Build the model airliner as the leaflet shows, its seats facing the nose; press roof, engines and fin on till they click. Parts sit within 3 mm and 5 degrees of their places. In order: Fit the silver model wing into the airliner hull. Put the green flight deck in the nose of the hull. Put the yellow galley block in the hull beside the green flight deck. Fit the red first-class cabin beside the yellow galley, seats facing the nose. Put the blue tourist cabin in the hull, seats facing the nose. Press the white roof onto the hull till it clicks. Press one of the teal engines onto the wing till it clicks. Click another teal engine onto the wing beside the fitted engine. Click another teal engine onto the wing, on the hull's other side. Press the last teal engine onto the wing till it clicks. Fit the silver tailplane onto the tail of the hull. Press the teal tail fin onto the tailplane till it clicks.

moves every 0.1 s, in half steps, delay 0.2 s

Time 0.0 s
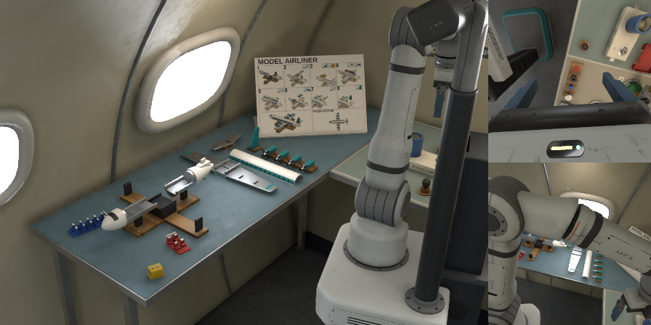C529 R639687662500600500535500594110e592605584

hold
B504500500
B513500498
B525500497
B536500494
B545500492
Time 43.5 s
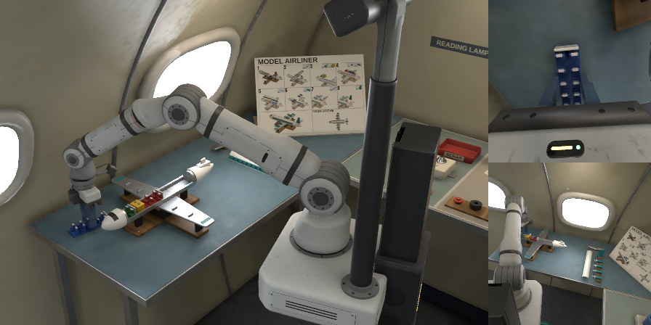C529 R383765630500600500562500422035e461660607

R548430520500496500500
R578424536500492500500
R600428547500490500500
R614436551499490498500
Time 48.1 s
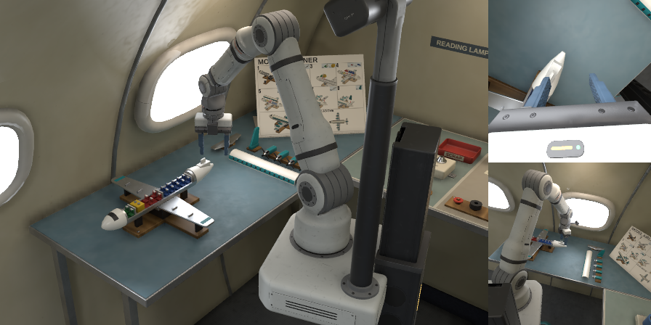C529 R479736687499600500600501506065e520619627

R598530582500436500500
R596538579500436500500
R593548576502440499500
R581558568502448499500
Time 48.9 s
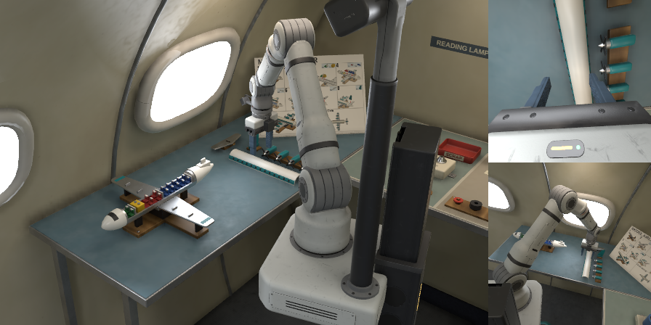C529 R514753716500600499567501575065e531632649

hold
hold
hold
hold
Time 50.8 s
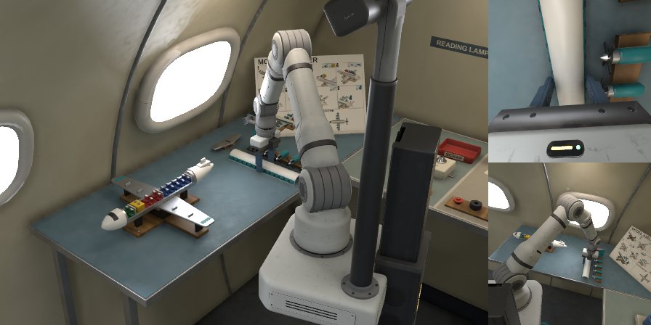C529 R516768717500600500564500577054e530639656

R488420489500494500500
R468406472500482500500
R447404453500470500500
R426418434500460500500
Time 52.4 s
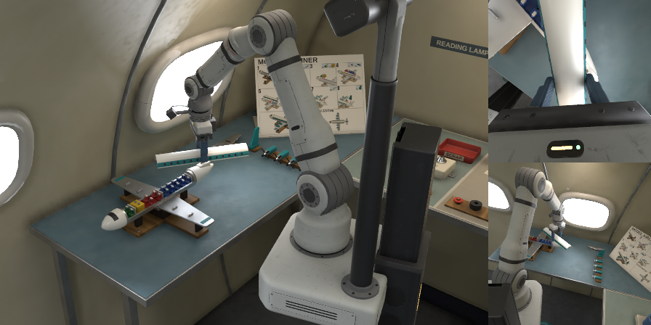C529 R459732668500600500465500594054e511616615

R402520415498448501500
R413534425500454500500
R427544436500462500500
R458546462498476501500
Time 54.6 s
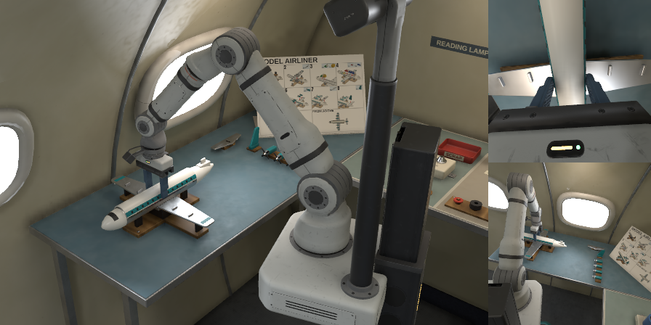C529 R432748644500600499423500564054e492625611

R502514499499500498500
R500518500
R500522500
R500526500
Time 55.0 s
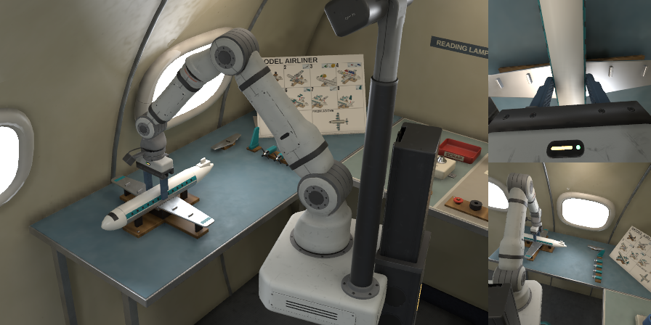C529 R432749644500600500423500564054e492626611

R500530500
R498502501500500500500
hold
hold
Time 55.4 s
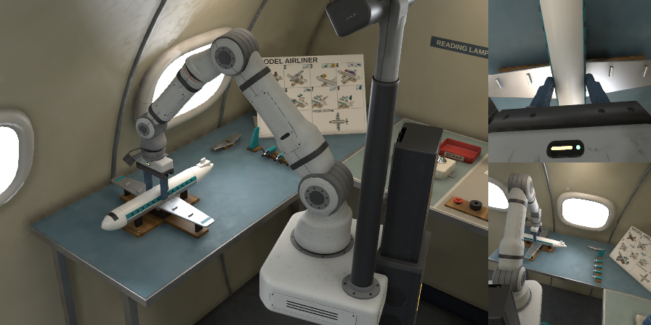C529 R432749644500600500423500564054e492626611

hold
hold
hold
R500500500499500498500
hold
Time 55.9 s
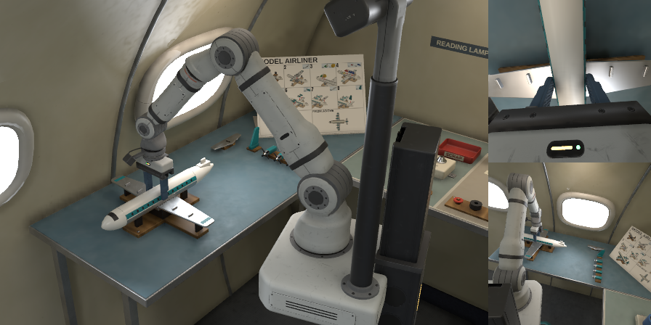C529 R432749644500600500423500564054e492626611

R500498500
hold
hold
R500498500499500498514
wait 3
R502502499
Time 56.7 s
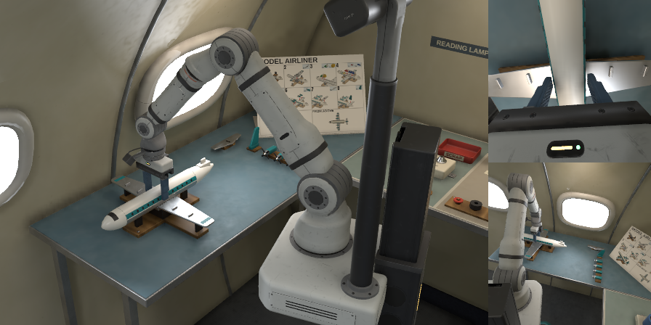C529 R432749644500600499423501564067e492626611

hold
R502492499
R500474500
R505452506
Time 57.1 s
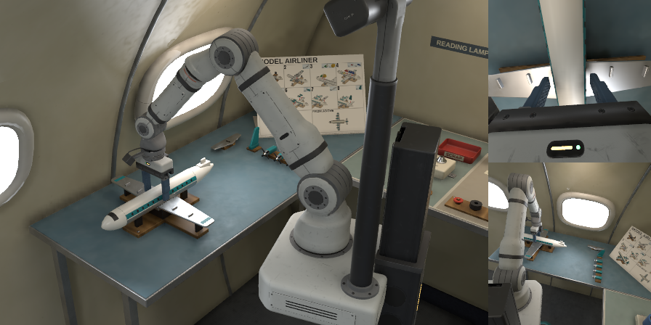C529 R432749644501600499423501564068e492626611

R514436514
R537436537500500500471
R565450568
R587470594
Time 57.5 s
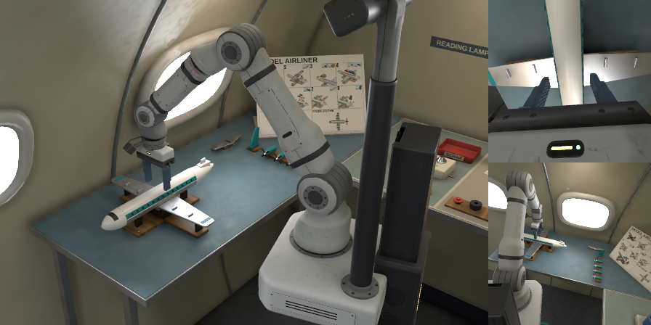C529 R435737647501600499423501564068e499621610

R596486605
R596496605
R596504605
R598510606
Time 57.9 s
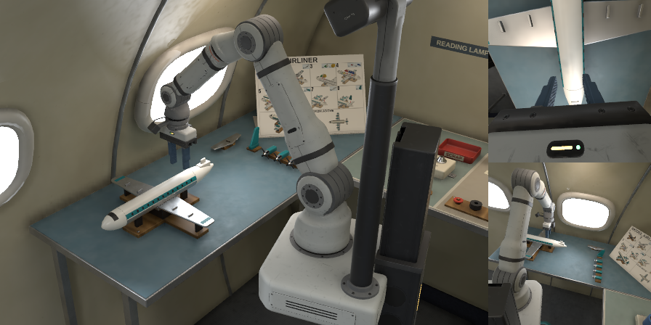C529 R453733667500600499423501564039e509618617

R598514606
R598516606
R596518605
R598522603
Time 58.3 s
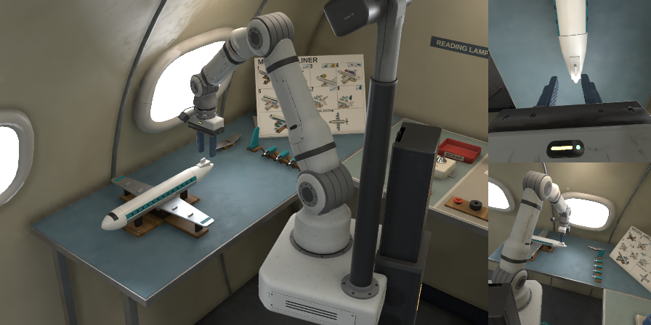C529 R473736688500600499423501564039e516620627

R596524605
R595526603
R595528603
R595532603
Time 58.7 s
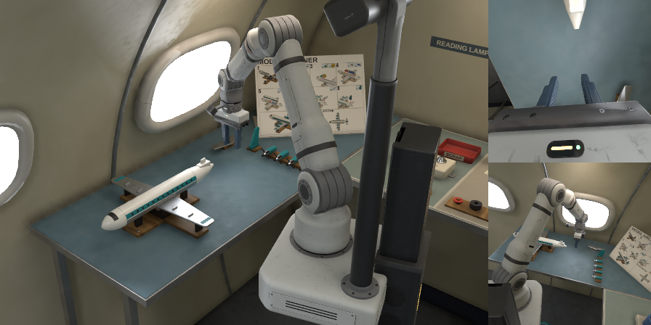C529 R492740709500600499423501564039e522626640

R595534603
R591538598
R585542591
R568542574
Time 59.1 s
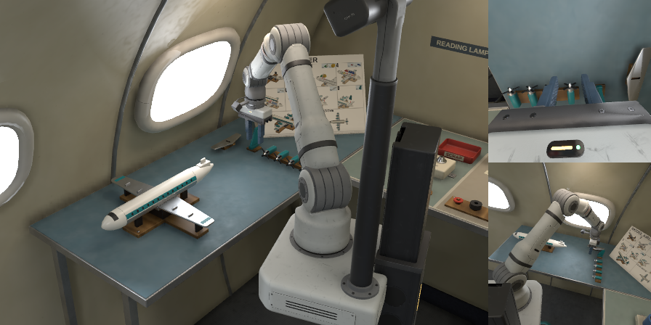C529 R512747729500600498423501564039e530637653

R544536549
R521524524
R508512509
hold
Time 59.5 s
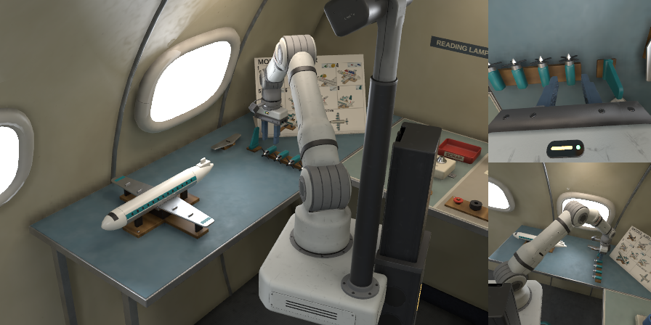C529 R522755740500600499423501564039e535646662

R500500500
hold
hold
hold
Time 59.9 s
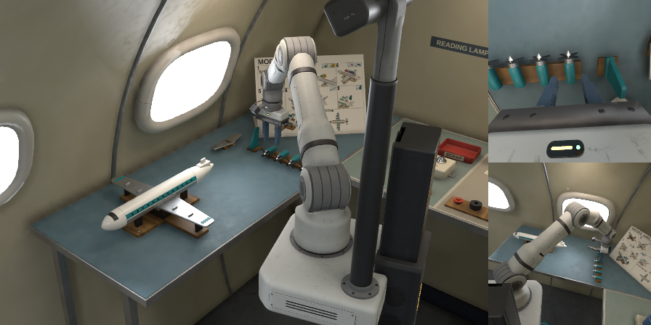C529 R522755740500600499423501564039e535646662

R500508500
R500520500
R500532500501500502500
R500536500
R500532500
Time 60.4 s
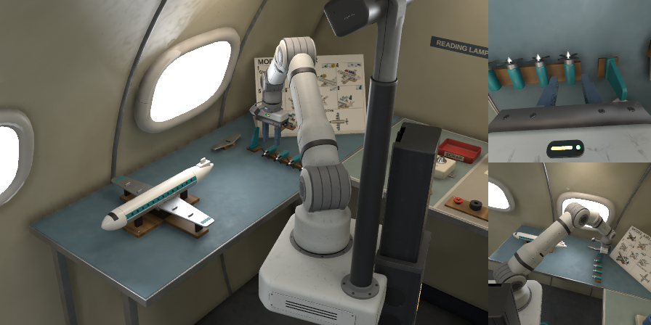C529 R522758740500600499423501564039e534648663

R500526500500500500471
R500514503
R500506500
R500500500
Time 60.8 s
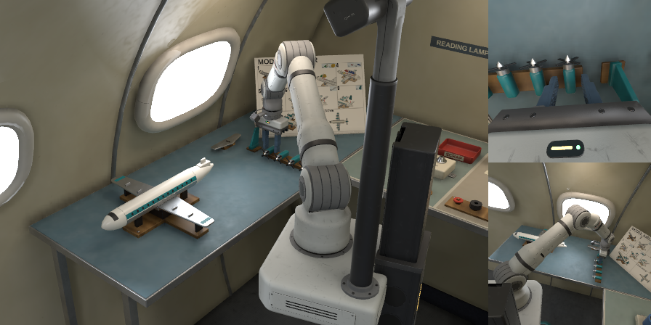C529 R522764740500600500423500564033e534650665

hold
hold
R500498500
R499484498
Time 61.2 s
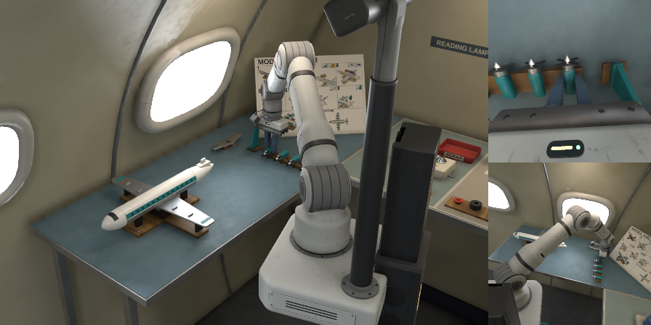C529 R522764740500600500423500564018e534651665

R493470495
R465464477
R434468456
R403472438
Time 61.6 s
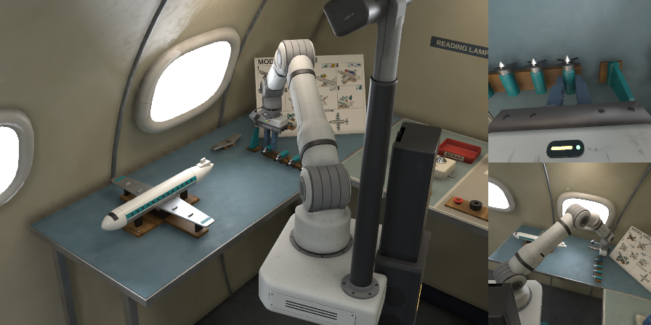C529 R520760739500600500423500564018e533647663

R390472428
R383474424
R383476424
R383478424
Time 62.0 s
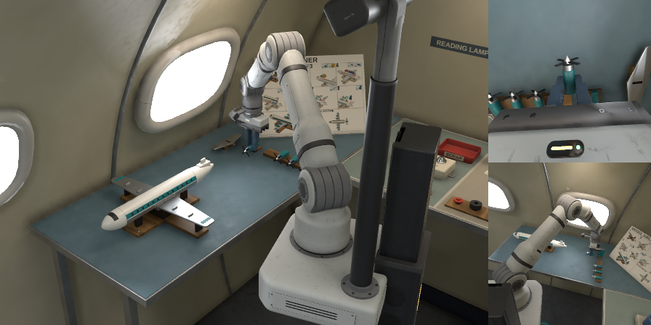C529 R499754725500600500423500564018e523639654

R383480424
R383480424
R383480424
R383480424
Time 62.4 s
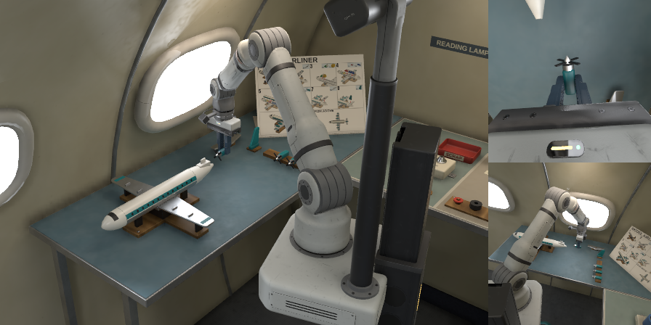C529 R475750710500600500423500564018e512635644

R383482424
R383484424504500505500
R383486424509500511500
R382486422513498515500
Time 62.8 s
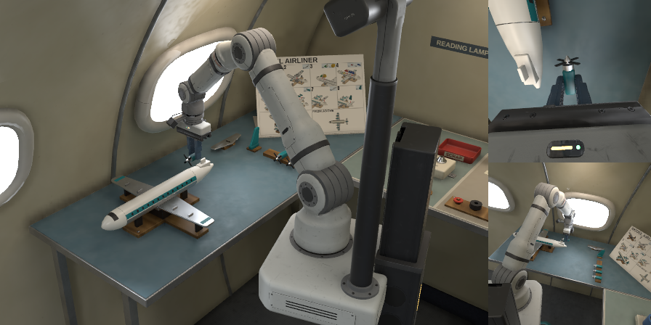C529 R451746695500600501423499564018e501633635

R382488422513498518500
R380492423506500510500
R384498425497500500500
R390506428491500489500
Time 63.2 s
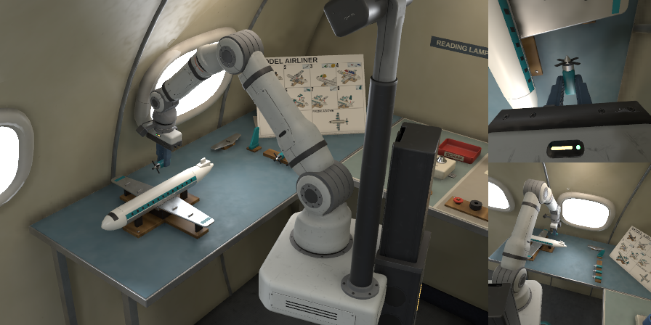C529 R427744679490599509424487563018e493632625

R402512436487500485500
R433520457488500486500
R465526477491500492500
R489520493
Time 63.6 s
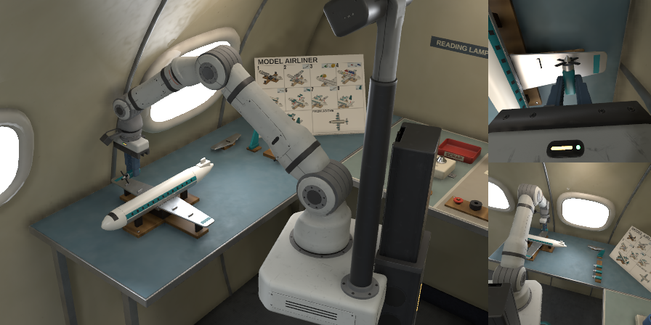C529 R408746666499600502423498564018e479643622

hold
hold
hold
hold
hold
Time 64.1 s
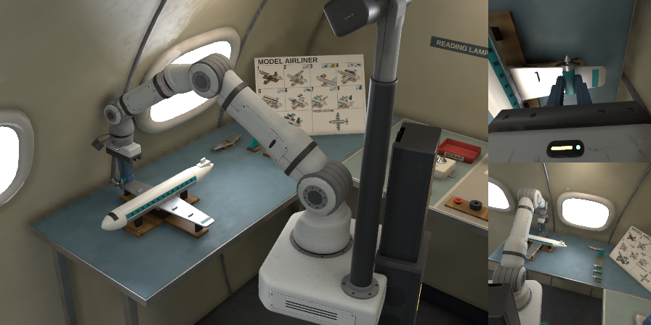C529 R406749665500600500423500564018e477646623

hold
R500502500
R500506500
R500510500
R500512500
R502512499
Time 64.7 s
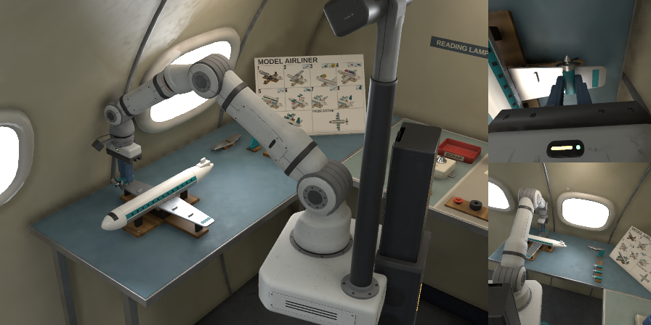C529 R406750665500600500423500564018e477646623

R502512499
R500514500
R498510501
R500514500
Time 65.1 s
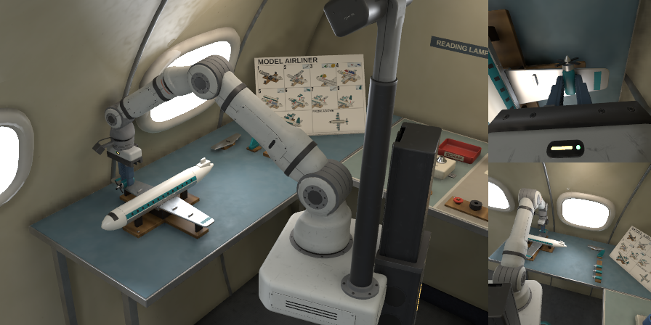C529 R406752665500600500423500564018e476647623

R500520500
R500524500
R500530500
R500534500
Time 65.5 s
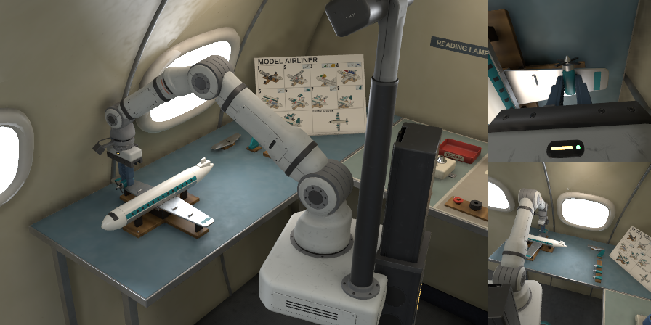C529 R406752665500600500423500564018e476647623

R497502503500500500500
R498502501
hold
hold
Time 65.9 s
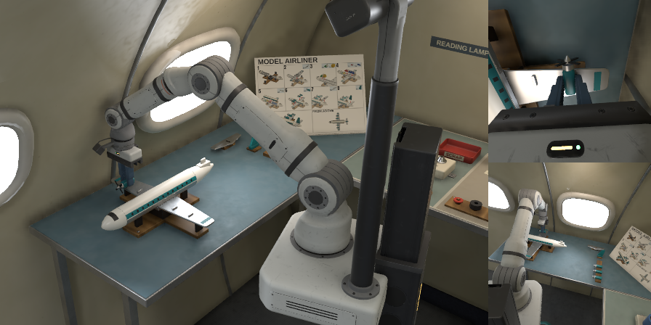C529 R406752665500600500423500564018e477647623

hold
hold
R500500500
hold
R500498500
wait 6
R500496500500500500513
hold
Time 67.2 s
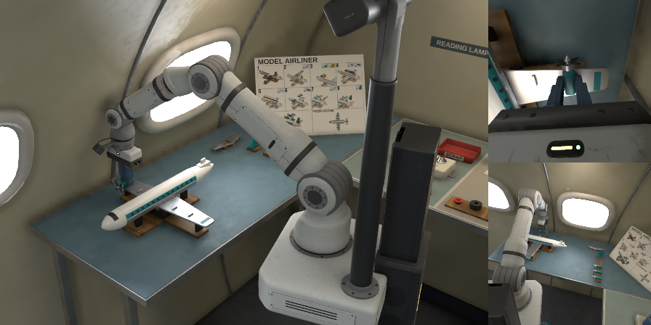C529 R406752665500600500423500564018e477647623

hold
hold
R502492499
R502478499
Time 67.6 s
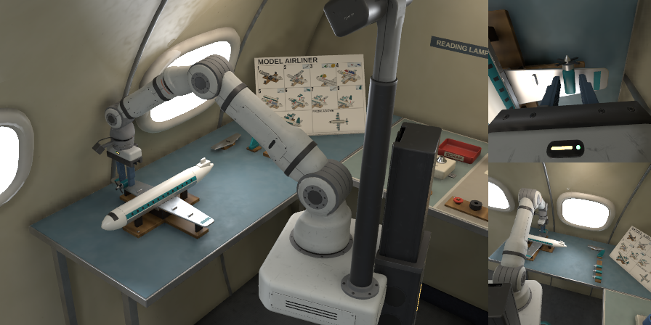C529 R406752665500600500423500564031e477647623

R514460507504500505500
R535446520509500511500
R567446535512500514508
R595458548512500514500
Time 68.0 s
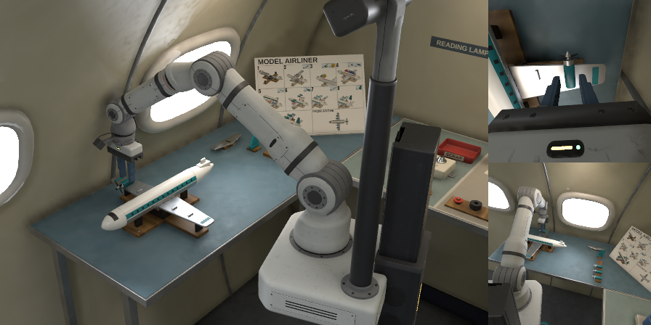C529 R409745667497600503423496564031e481641622

R614476558
R621484563500500500500
R621490565492500491500
R621496565487500485500
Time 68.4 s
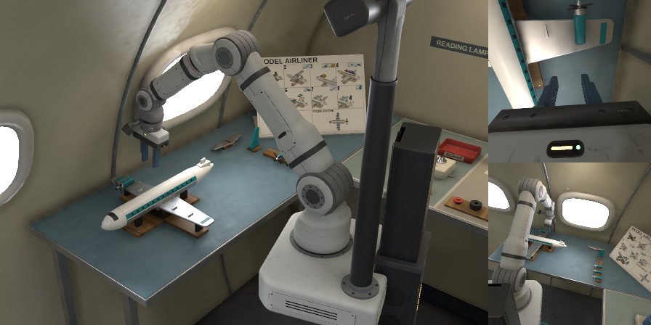C529 R430739678491599507424488563039e496629623

R622500564489500483500
R621502563492500488500
R621504563
R621506563
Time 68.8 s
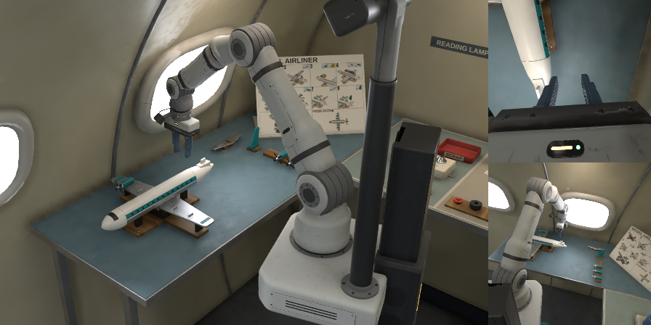C529 R454738691499600500423499564039e505627631

R621510563
R620510561
R618512562
R620514564
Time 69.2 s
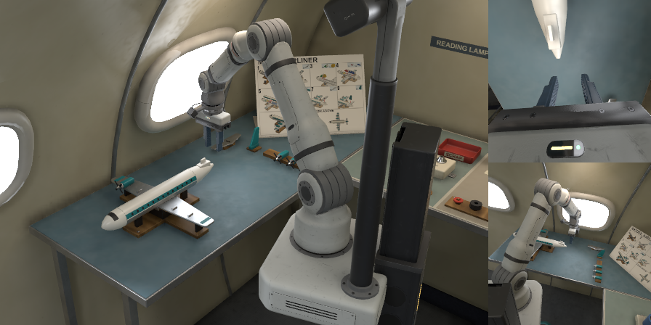C529 R478740704500600500423500564039e516626637

R620518564
R618518562
R618520562
R618526562
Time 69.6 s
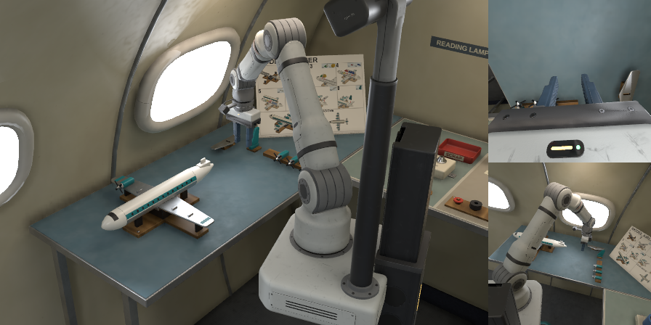C529 R503743716500600500423500564039e527629644

R613532559
R603538554
R580536542
R552534527
